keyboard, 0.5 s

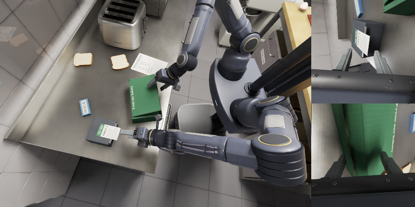R 53 672 405, -53 84 -7, -84 -53 -12, 76. L -82 670 149, -87 45 18, 44 89 -9, 48. Base. Camera 783, 7 91 41, 100 -7 0

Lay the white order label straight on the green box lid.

R> d3 f12 w1 j1 L> a17 f9 w3 e1
